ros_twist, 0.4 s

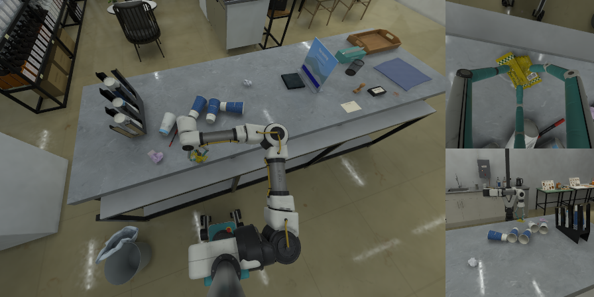R 537 82 933, 0 0 -100, 17 98 0, 46, tips 0 -29 200, 25 14 199, -25 14 199. Base. Head -9 63. Camera 147 -14 1760, 44 -7 -89, -15 -99 0

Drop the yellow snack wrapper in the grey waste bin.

twist: {linear: {x: 0.001, y: 0.000, z: -0.017}, angular: {x: 0.00, y: 0.00, z: 0.00}}
gripper: {position: 0.033}
thumb: {thumb_x: 0.000, thumb_y: 0.023, thumb_z: 0.000}
index: {index_x: -0.014, index_y: -0.008, index_z: -0.001}
middle: {middle_x: 0.014, middle_y: -0.008, middle_z: -0.001}
cmd_vel: {linear: {x: 0.000, y: 0.000}, angular: {z: 0.000}}
head: {pan: 0.00, tilt: 0.00}
